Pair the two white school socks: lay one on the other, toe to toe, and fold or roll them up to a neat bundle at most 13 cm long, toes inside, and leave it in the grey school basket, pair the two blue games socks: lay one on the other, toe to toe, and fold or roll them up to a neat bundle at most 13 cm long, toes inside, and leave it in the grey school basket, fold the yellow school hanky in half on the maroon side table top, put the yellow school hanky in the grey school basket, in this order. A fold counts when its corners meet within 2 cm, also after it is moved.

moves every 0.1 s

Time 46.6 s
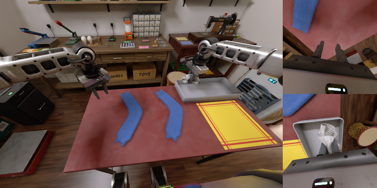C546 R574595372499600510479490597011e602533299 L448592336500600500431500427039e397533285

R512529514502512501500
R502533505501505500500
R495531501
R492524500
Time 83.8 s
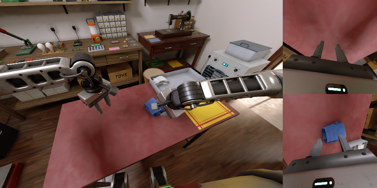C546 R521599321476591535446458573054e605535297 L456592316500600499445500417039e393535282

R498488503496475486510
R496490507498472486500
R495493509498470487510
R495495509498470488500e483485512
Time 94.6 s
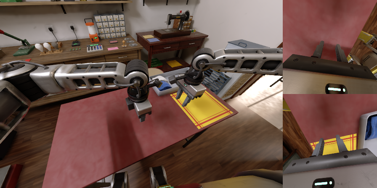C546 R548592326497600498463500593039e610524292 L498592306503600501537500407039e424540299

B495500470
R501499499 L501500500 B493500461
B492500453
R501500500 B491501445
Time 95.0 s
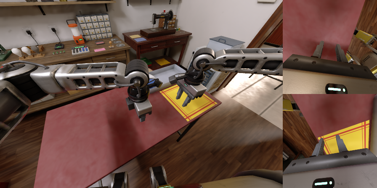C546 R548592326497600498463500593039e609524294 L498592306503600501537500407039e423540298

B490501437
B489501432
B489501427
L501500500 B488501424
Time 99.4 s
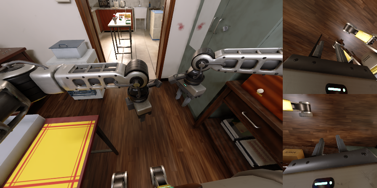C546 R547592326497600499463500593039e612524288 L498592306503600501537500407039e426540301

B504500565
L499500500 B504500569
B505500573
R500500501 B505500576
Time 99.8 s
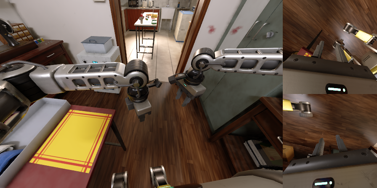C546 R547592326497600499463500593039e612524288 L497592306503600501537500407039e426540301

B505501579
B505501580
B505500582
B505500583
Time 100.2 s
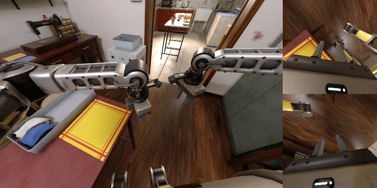C546 R547592326497600498463500593039e612524287 L497592306503600501537500407039e426540301

B505500583
B505501582
B505501581
B505500579
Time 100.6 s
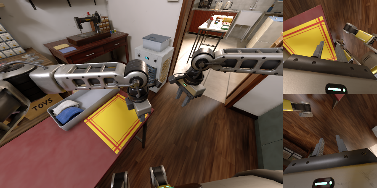C546 R547592326497600498463500593039e612524288 L497592306503600501537500407039e426540301

B505500577
B505500575
B505500571
B504500567
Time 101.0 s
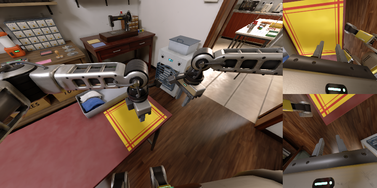C546 R547592326497600498463500593039e612524288 L497592306503600501537500407039e426540301

B504501563
B503501558
B503500553
B503500547
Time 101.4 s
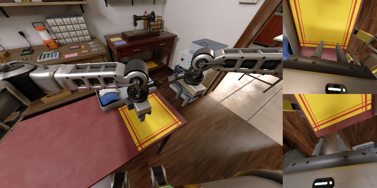C546 R547592326497600499463500593039e611524289 L497592306503600501537500407039e425540300

R501500499 B503500541
B502500535
B502500529
L501500500 B501500522
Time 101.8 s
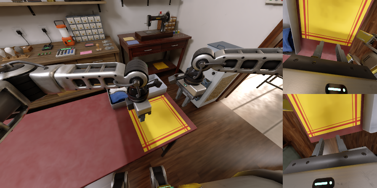C546 R547592326497600499463500593039e611524290 L497592306503600501537500407039e425540300

B501500514
R501500500 B501500507
hold
hold
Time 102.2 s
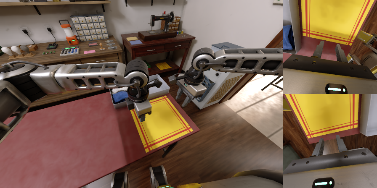C546 R548592326497600499463500593039e610524291 L498592306503600501537500407039e424540299

hold
hold
hold
R499512500 L499512500
R498524500 L498524499
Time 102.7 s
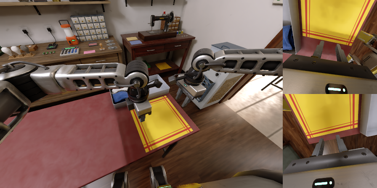C546 R547594326497600499463500593039e610525291 L498594307503600501537500407039e424541299

R498530500500499500500 L498530499
R498531500 L498531500500499500500
R498530500 L498531500
R498528500 L498528499
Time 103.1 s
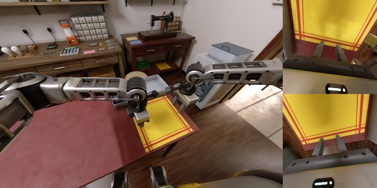C546 R547608326497600499462500593039e608530294 L497608306503600501538500407039e423548298

R499522500 L499521499
R500515500 L500515500
R500507500 L500508500
hold
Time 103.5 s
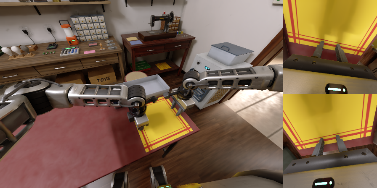C546 R546614327497600499462500593039e607532296 L496614306503600502538500407039e424551297

hold
R500503500500500500493 L500503500500500500493
hold
L500503500500500500493
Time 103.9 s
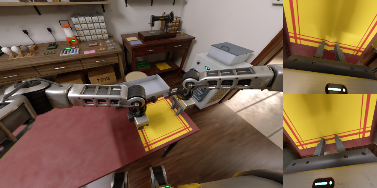C546 R546614327497600499463500593032e607532296 L497614306503600502538500407026e424551297

R501503500500500501493
L499503500500500500493
R500503500500500500493
L499503500500500500493
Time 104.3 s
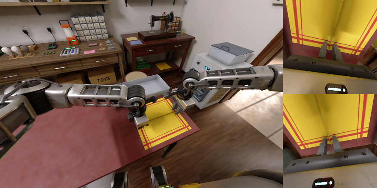C546 R546614327497600499463500593019e607532296 L496614306503600502538500407012e423551297

R500503500500500500493
L500503500500500500496
R501503500499499501496
L500503500500500501497
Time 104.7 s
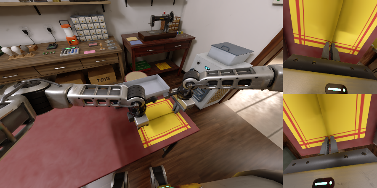C546 R546614327496600499462500592006e607532295 L497614306503600502538500407002e423551297

R501503500500500500497
L499503500499500500500
hold
L499503500500500500497
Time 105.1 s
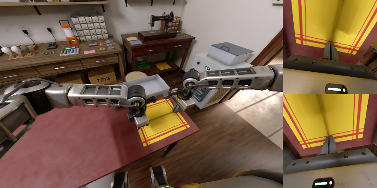C546 R546614327497600499462500592002e607532295 L497614306503600501538500407002e424551297

R501503500499500500497
hold
L500503500500500500504
R501503500500501500504
hold
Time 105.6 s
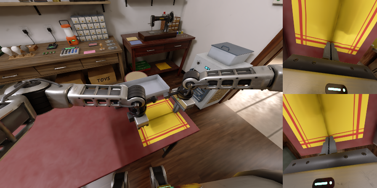C546 R546614327497600499462500593002e607532295 L497614306503600502538500407002e424551297

hold
R501493499 L500492498
R502481497e505490496 L501481497
R503470493e508485492 L503470494e500493502
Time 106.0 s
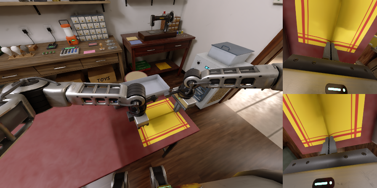C546 R547610326497600499463500593002e608531294 L497610305503600502538500407002e423549297

R504465490 L504465490e503484505
R505463487 L505463487
R506462485 L506462484
R508466480499500499500 L508466480498500500500
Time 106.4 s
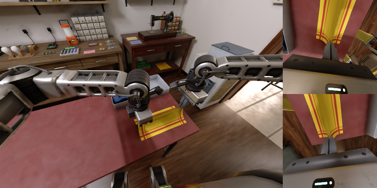C546 R549594320496600499463500593002e613525288 L499594300503600502538500407002e425541299

R509471476498500499500 L510471477
R511478473497500499500 L511478473498500499500
R512484472497500499500 L512484471497500499500
R510489476497500499500 L510489475497500499500
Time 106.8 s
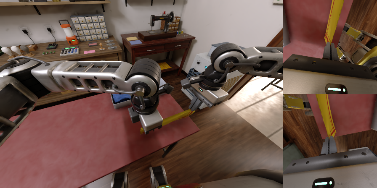C546 R553583309498600496463503593002e619524279 L504583289504600499538497407002e431537301

R507493481 L508493482
R503497490 L504497491
L501499497499500500500
hold
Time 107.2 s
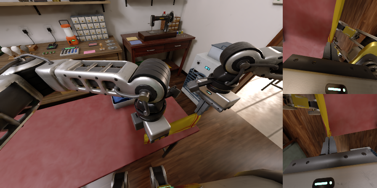C546 R555581304498600494463505593002e621524275 L506581283505600497538495407002e433537302

hold
hold
hold
hold
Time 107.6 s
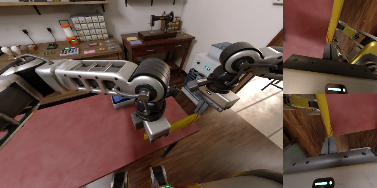C546 R555581304498600494463505593002e621524275 L506581284505600496538495408002e433537301

hold
hold
R499505505 L498506505501500500500
R496511510502500500500 L496511510502500501500
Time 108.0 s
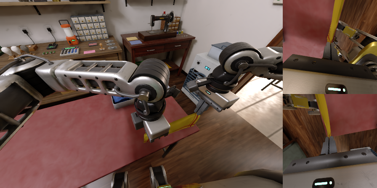C546 R555582305498600494463505593002e620525276 L505582284505600497538495407002e433537301

R494516515503500501500 L494515516503500501500
R492517520503500502500e494499512 L492517520503500501500
R490515524e491497517 L490515523502500501500
R489511527502500500500e487497521 L489512526
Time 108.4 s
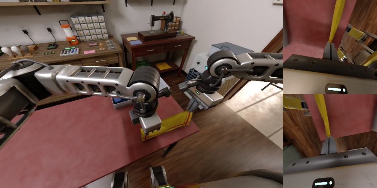C546 R552589313497600498462501593002e617524282 L502589293503600501538499407002e429539300

R489510527 L489510528501500500500
R489510527 L489509528
R489511527 L489511527
R489513526 L490514526
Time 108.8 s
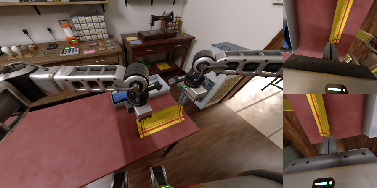C546 R547594325497600498463500593002e610524292 L497594305503600501538500407002e423541299

R491516524 L490517523
R492518521 L491518521
R493519517 L493519518
R494520514 L494520514
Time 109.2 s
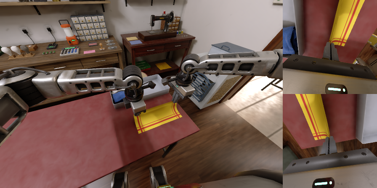C546 R543601334497600498463500593002e603527298 L493601314503600501538500407002e421544298

R496520512 L496520511
R496520510 L496520510
R497519509e491505508 L497519509
R497517508500499500520 L497516508500500500520
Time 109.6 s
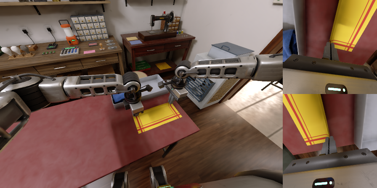C546 R541610339497600498463500593002e599531302 L491610319503600501538500407002e421548297

R496509509 L497509508
R497502508 L496502508
R497499505 L497499506
hold
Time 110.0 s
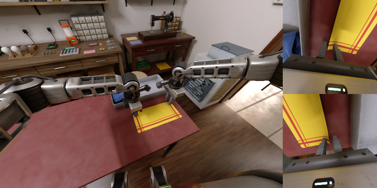C546 R540613342497600498462500592022e596532304 L490613322503600501538500407022e421549296

hold
hold
R500498500500501500504 L501499500500500500504
R500491501500502500500 L501491500500501500500
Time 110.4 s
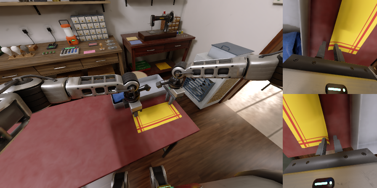C546 R539612342497600498463500593026e596532304 L490612322503600501538500407026e421549297

R499483501500503500505 L501483501500503500500
R497481499500508500500 L503482501500508500500
R495484496500513500500 L506484501501513500504
R495487495499514500500 L507487500501514500500
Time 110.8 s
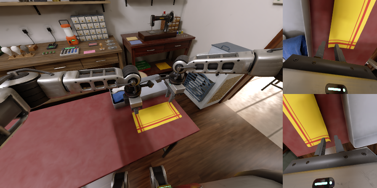C546 R538604341497600499476500597028e597529304 L492604323503600502524501403030e422545298

R496489496499513500500 L506489500500513500500
R497493498500508500500 L504493500500508500500
hold
hold
hold
